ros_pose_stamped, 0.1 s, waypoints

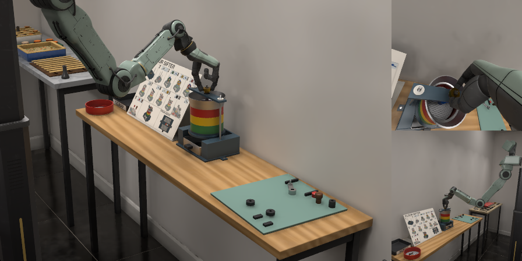R 726 148 263, 2 -2 -100, 91 -41 2, 14, tips 20 33 148, 20 78 150, 9 54 76, -14 51 68. Base. Camera -581 -1855 966, 50 79 -35, 85 -53 0
pose: {position: {x: 0.7262, y: 0.1480, z: 0.2632}, orientation: {x: 0.838, y: 0.545, z: 0.002, w: 0.013}}
gripper: {position: 0.0139}
thumb: {thumb_x: 0.0196, thumb_y: 0.0328, thumb_z: 0.1481}
index: {index_x: 0.0205, index_y: 0.0775, index_z: 0.1501}
middle: {middle_x: 0.0085, middle_y: 0.0541, middle_z: 0.0761}
ring: {ring_x: -0.0137, ring_y: 0.0513, ring_z: 0.0676}
base: {forward: 0.0000, left: 0.0000, turn_left: 0.000}

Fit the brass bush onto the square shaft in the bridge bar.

pose: {position: {x: 0.7266, y: 0.1480, z: 0.2576}, orientation: {x: 0.838, y: 0.545, z: 0.002, w: 0.012}}
gripper: {position: 0.0000}
thumb: {thumb_x: 0.0202, thumb_y: 0.0444, thumb_z: 0.1457}
index: {index_x: 0.0224, index_y: 0.0662, index_z: 0.1473}
middle: {middle_x: 0.0085, middle_y: 0.0541, middle_z: 0.0760}
ring: {ring_x: -0.0137, ring_y: 0.0513, ring_z: 0.0675}
base: {forward: 0.0002, left: 0.0000, turn_left: 0.000}
